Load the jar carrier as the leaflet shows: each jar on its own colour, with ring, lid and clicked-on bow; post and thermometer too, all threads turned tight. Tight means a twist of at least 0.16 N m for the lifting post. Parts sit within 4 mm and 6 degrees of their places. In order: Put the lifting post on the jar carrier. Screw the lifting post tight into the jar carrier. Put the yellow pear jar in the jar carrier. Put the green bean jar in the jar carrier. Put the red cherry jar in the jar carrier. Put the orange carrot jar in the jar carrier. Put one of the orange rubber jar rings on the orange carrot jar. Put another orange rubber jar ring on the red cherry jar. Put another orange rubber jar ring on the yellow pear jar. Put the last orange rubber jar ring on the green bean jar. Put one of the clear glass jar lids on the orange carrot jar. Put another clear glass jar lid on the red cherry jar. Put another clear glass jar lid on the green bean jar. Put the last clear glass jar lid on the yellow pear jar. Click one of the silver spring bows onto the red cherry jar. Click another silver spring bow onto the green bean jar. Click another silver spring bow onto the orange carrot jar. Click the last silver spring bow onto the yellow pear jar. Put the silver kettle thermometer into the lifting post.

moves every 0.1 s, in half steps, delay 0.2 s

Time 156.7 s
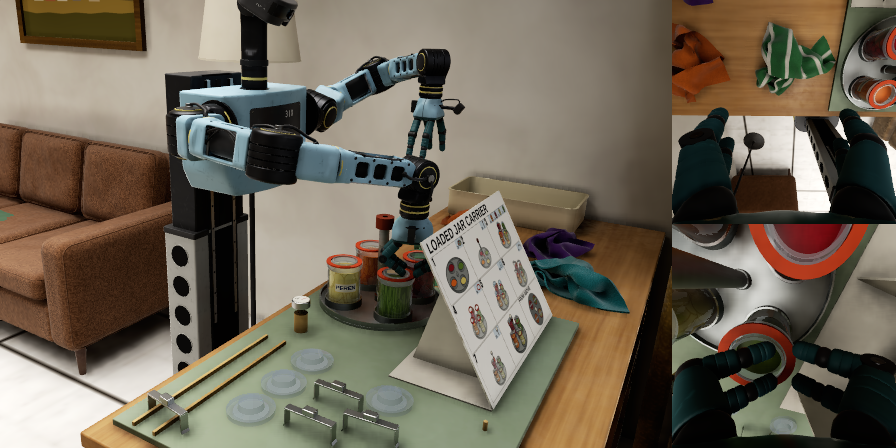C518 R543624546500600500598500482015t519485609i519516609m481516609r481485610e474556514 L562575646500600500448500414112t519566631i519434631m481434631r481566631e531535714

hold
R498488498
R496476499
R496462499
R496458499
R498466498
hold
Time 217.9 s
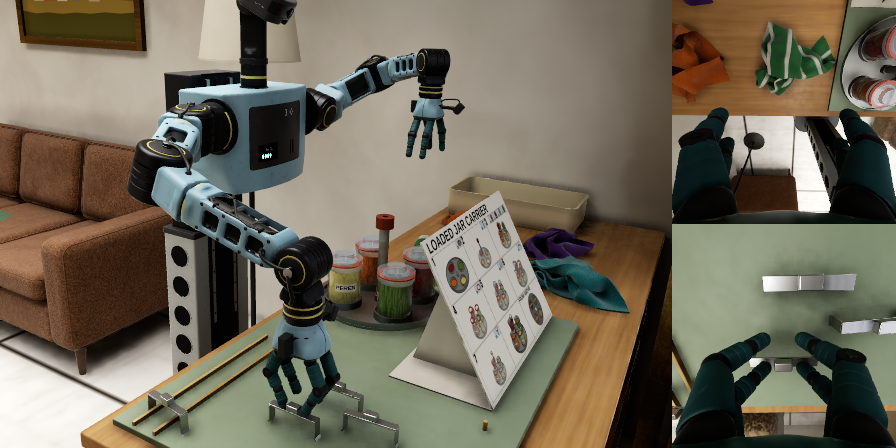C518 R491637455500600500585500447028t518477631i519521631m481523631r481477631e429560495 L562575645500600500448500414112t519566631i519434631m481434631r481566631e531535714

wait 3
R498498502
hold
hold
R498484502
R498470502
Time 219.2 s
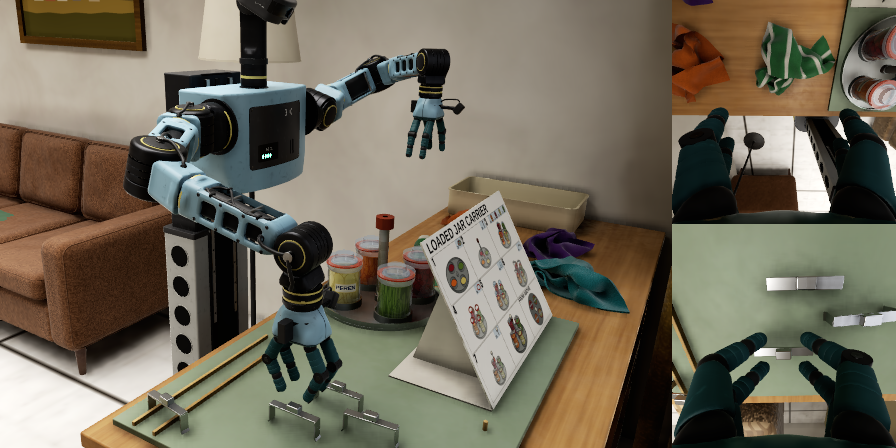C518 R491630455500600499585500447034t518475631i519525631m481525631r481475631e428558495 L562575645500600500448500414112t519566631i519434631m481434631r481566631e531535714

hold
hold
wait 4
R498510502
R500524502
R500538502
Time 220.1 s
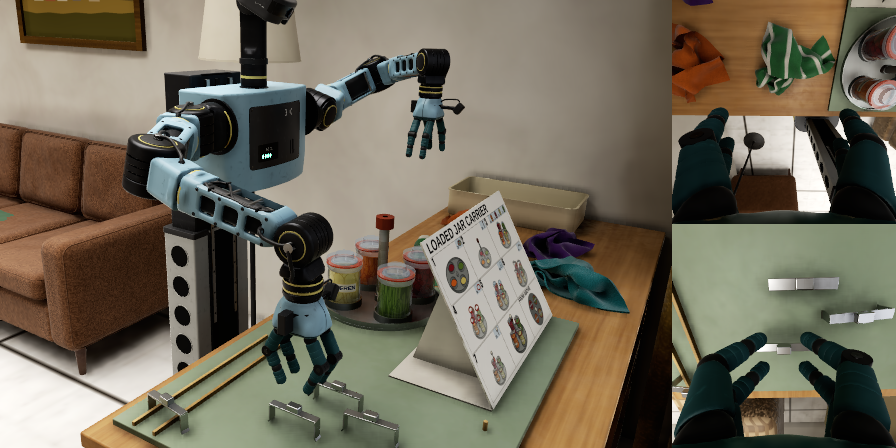C518 R491628455500600500585500447034t518475631i519525631m481525631r481475631e427557495 L562575645500600500448500414112t519566631i519434631m481434631r481566631e531535714

R500546502
R498542502
R498534502
hold
hold
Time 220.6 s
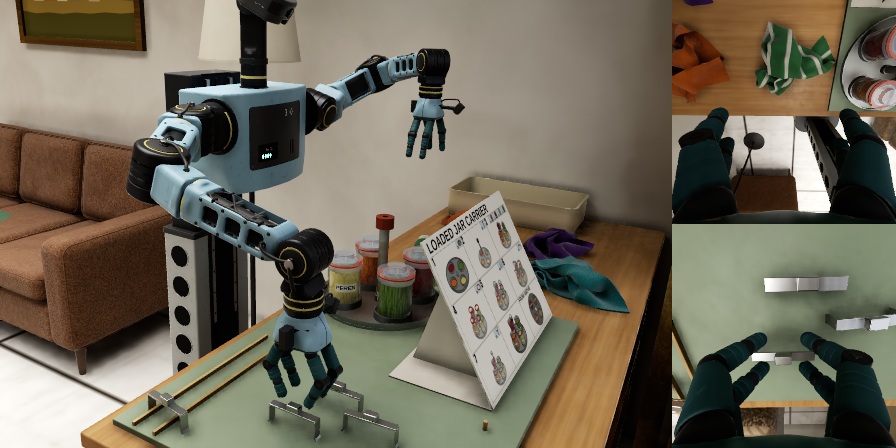C518 R491635455500600500585500447034t518475631i519525631m481525631r481475631e429560495 L562575645500600500448500414112t519566631i519434631m481434631r481566631e531535714

hold
Rt500506500i500495500m500495500r500505500
hold
Rt500506500i500495500m500495500r500505500
Rt500506500i500495500m500495500r500505500
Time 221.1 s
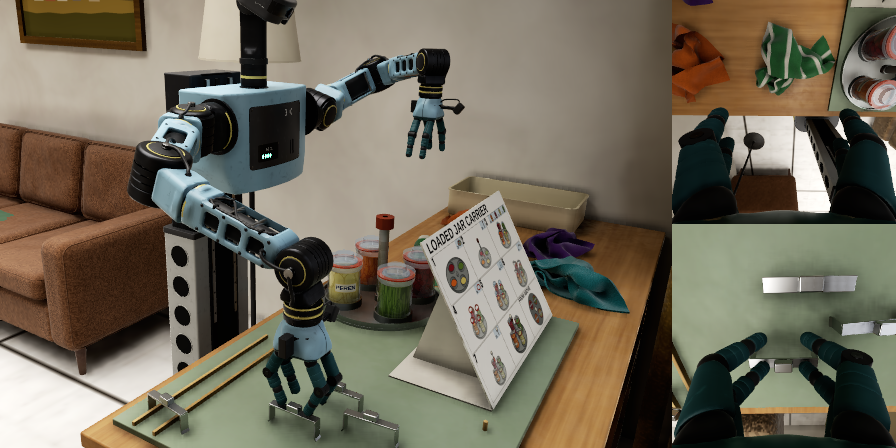C518 R491638455500600500585500447032t518476631i519524631m481524631r481476631e429561495 L562575645500600500448500414112t519566631i519434631m481434631r481566631e531535714

Rt500506500i500495500m500495500r500505500
Rt500506500i500495500m500495500r500505500
Rt500506500i500495500m500501500r500501500
Rt500506500i500495500m500501500r500500499
Rt500506500i500495500
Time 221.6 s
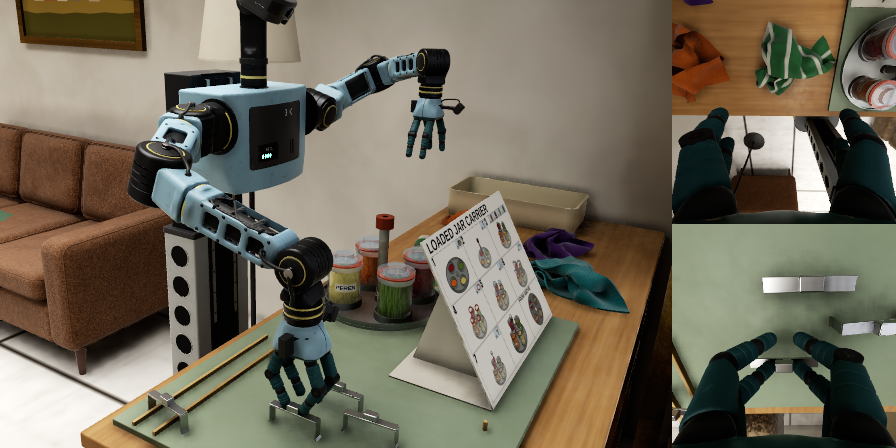C518 R491638455500600500585500447014t518486631i519516631m481518631r481482631e429560495 L562575645500600500448500414112t519566631i519434631m481434631r481566631e531535714

Rt500506500i500495500
Ri500495500m500499500
Ri500495500r500500501
Ri500494500
Rt500508496i500489495m500488496r500511497
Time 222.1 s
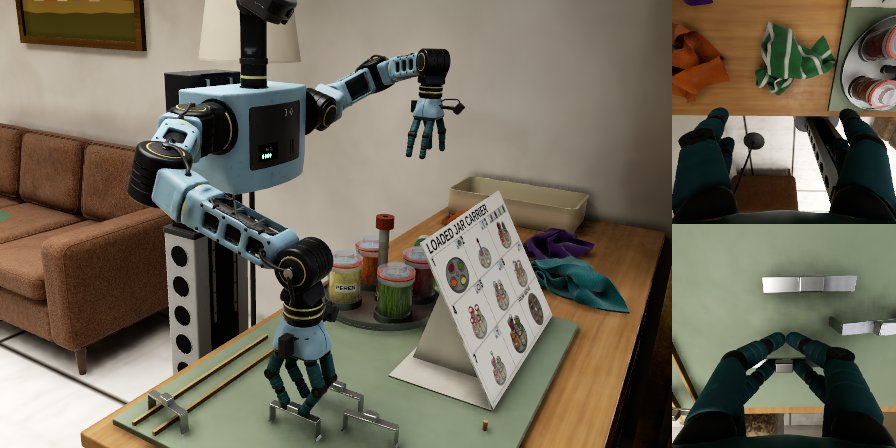C518 R491638455500600500585500447000t518495632i519510631m481519631r481482631e429561495 L562575645500600500448500414112t519566631i519434631m481434631r481566631e531535714

Rt500512493i500484491m500482493r500516493
Rt500505498i500495497m500494498r500505498
Rt500503499i500497498m500496499r500503499
Rt500502499i500497498r500503499
Ri500497498
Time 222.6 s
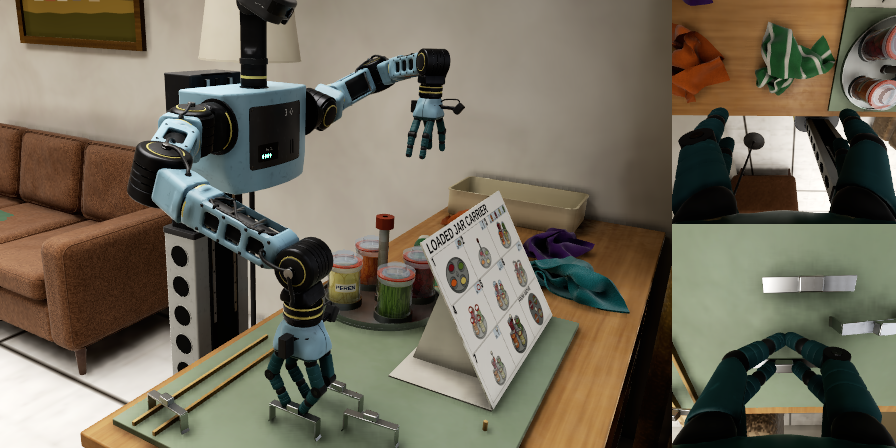C518 R491638455500600500585500447000t518496631i519508631m481517631r481483631e429561495 L562575645500600500448500414112t519566631i519434631m481434631r481566631e531535714

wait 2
R498486502
R498474500
R498466500
R498470500t500502499
R498486500502500500500
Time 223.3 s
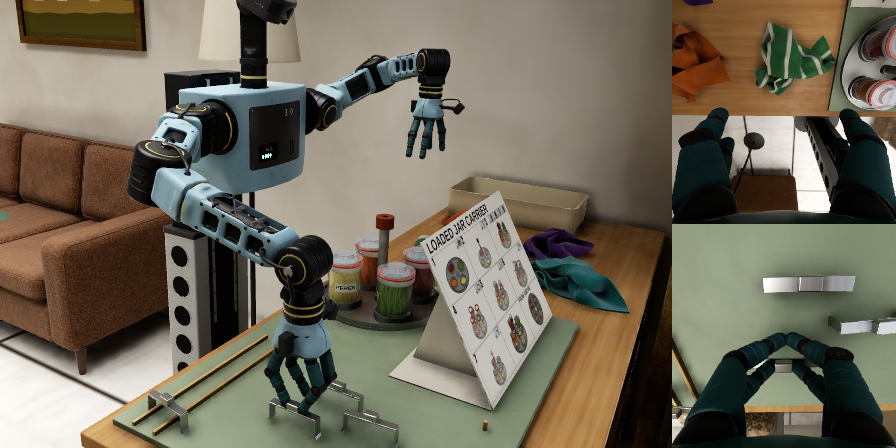C518 R491636455500600500585500447000t518496631i519509631m481517631r481482631e429560495 L562575645500600500448500414112t519566631i519434631m481434631r481566631e531535714

R498502500
R498510500
hold
hold
hold
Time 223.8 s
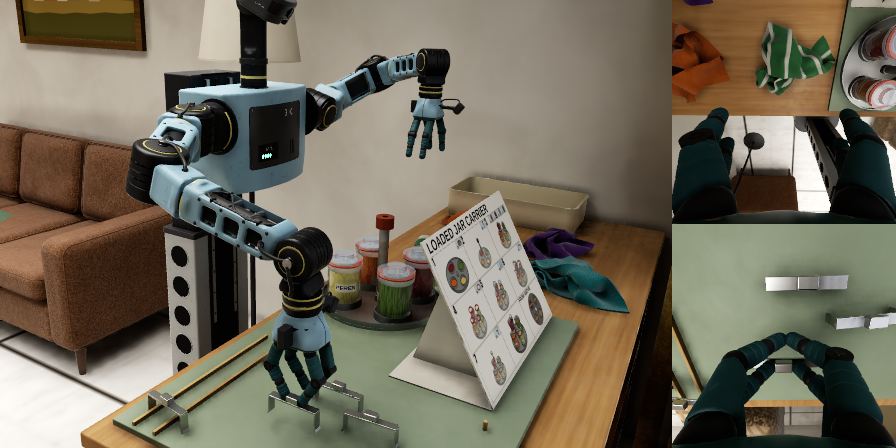C518 R491634455500600501585500447000t518496631i519509631m481517631r481482631e429560495 L562575645500600500448500414112t519566631i519434631m481434631r481566631e531535714

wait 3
R498504502498500500500
R498510502
R496514503t500501499
R498514502
R498510500i500497498
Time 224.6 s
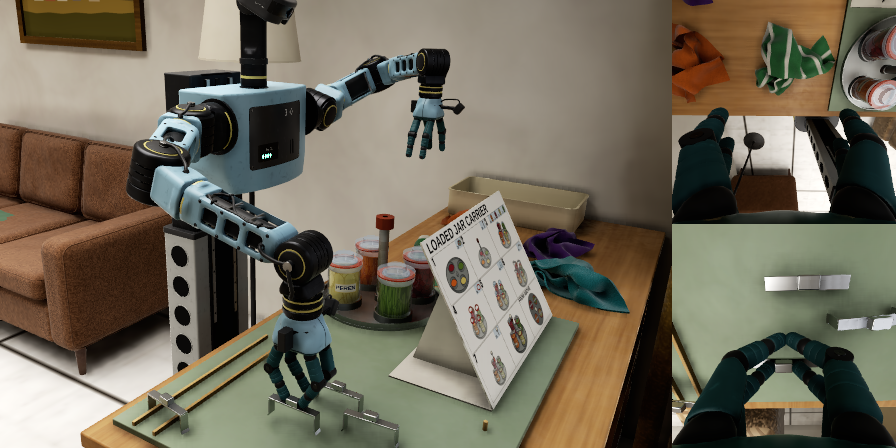C518 R491635455500600500585500447000t518496631i519509631m481517631r481482631e429560495 L562575645500600500448500414112t519566631i519434631m481434631r481566631e531535714

Rt500502499
hold
Ri500497499
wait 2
Rt501500500i500499499m500497499r500503499
Rt500491501i500506501m500501500r500499500
Rt500482501i500515501m500506500r500495500
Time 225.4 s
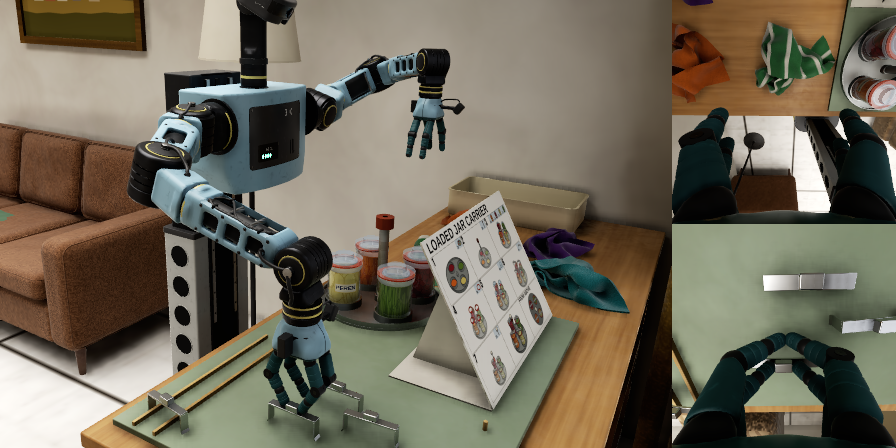C518 R491637455500600500585500447000t518495630i519509630m481517631r481482631e429561495 L562575645500600500448500414112t519566631i519434631m481434631r481566631e531535714

Rt500480501i500517501m500508500r500493500
Rt500487500i500512500
R498500502
hold
Rt500501500
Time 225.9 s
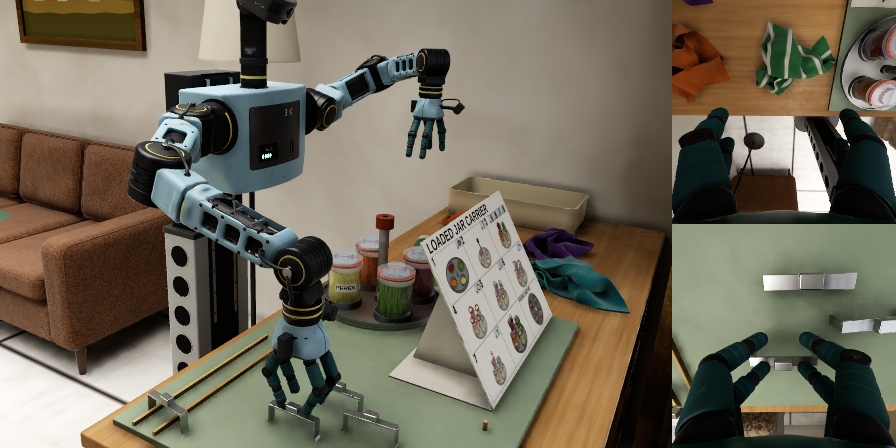C518 R491637455500600500585500447033t519475631i519524631m481524631r481476631e429561495 L562575645500600500448500414112t519566631i519434631m481434631r481566631e531535714

Rt500501500
hold
Ri500499500
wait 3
R498484502e498488500
R498470502
R498452502
R498446502
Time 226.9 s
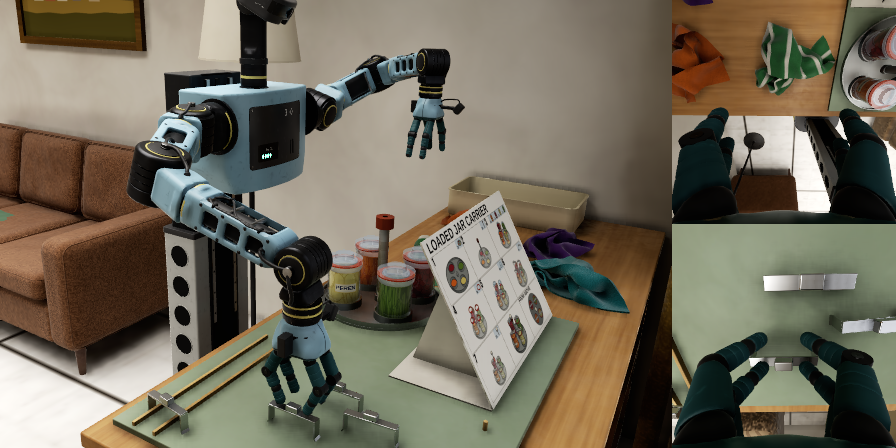C518 R491637455500600500585500447033t519475631i519525631m481525631r481475631e429560495 L562575645500600500448500414112t519566631i519434631m481434631r481566631e531535714

R498456500
R498472500
hold
hold
R500498502
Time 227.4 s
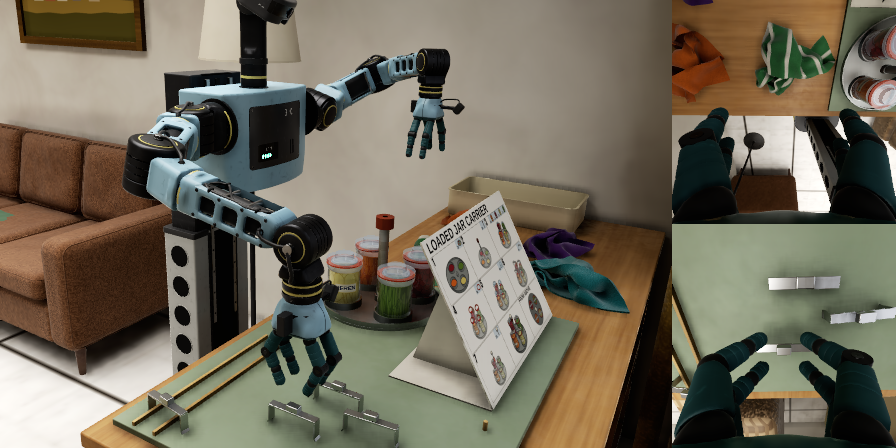C518 R491628455500600500585500447033t519475631i519525631m481525631r481475631e427557495 L562575645500600500448500414112t519566631i519434631m481434631r481566631e531535714

hold
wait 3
R498510502
R498524502
R498538502
R498544502
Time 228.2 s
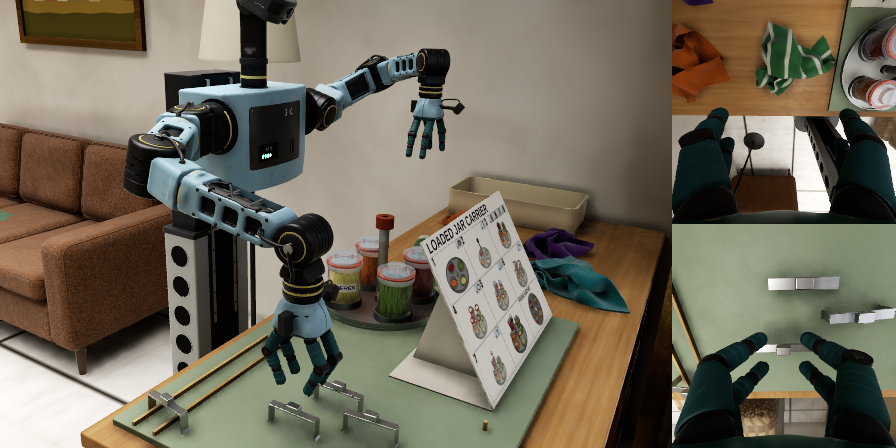C518 R491629455500600500585500447033t519475631i519525631m481525631r481475631e427557495 L562575645500600500448500414112t519566631i519434631m481434631r481566631e531535714

R498542502
R498532502
R498520502
hold
hold
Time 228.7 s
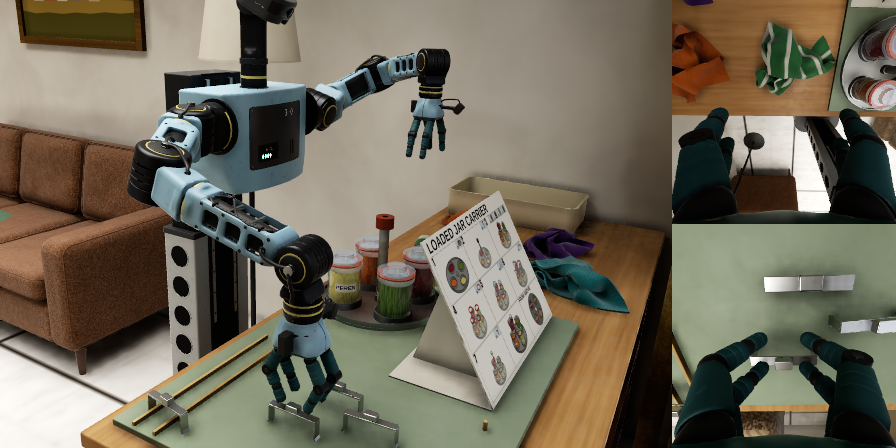C518 R491637455500600500585500447033t519475631i519525631m481525631r481475631e429560495 L562575645500600500448500414112t519566631i519434631m481434631r481566631e531535714

Rt500505500i500495500m500495500r500505500
hold
Rt500505500i500495500m500495500r500505500
Rt500505500i500495500m500495500r500505500
Rt500505500i500495500m500495500r500505500
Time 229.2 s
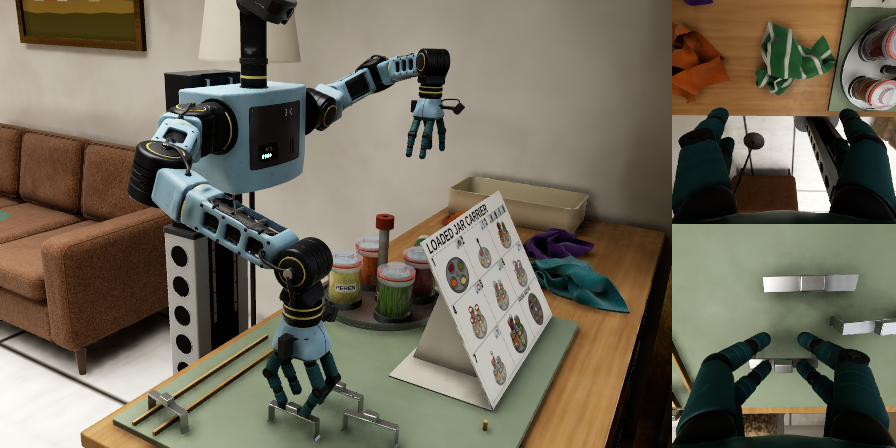C518 R491638455500600500585500447025t519479631i519521631m481521631r481478631e429560495 L562575645500600500448500414112t519566631i519434631m481434631r481566631e531535714

Rt500505500i500495500m500495500r500505500
Rt500505500i500495500m500495500r500501500
Rt500505500i500495500m500500499r500499500
Rt500505500i500495500
Rt500506500i500495500
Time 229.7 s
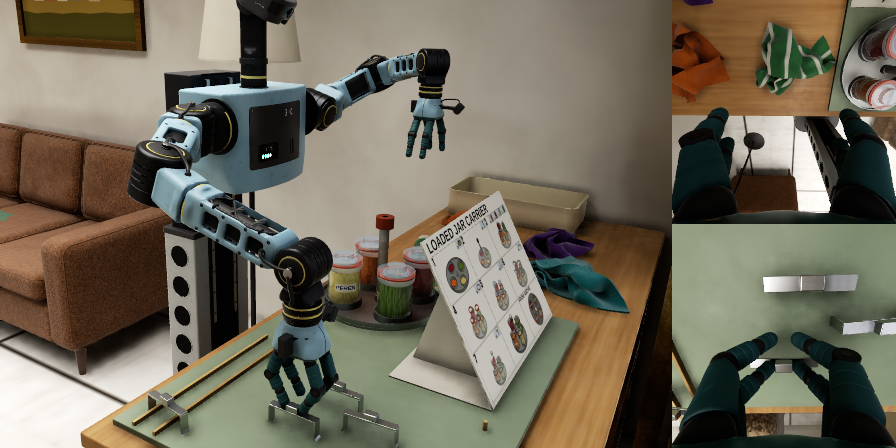C518 R491638455500600500585500447011t519487631i519514631m481517632r481482632e429560495 L562575645500600500448500414112t519566631i519434631m481434631r481566631e531535714

Rt500506500i500495500
Rt500505500i500495500m500501500
Ri500495500
Rt500504498i500495498m500495499r500507498
Rt500507496i500490495m500490497r500512496
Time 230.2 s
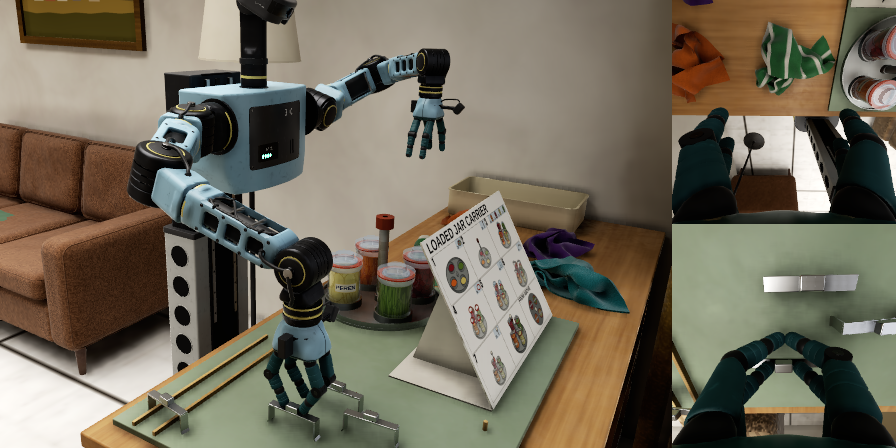C518 R491638455500600500585500447000t519494632i519508632m481519631r481481631e429560495 L562575645500600500448500414112t519566631i519434631m481434631r481566631e531535714

Rt500504498i500495497m500495499r500507498
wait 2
R498486502i500495498m500495499
R498474502
R498466502i500496498
R498468500
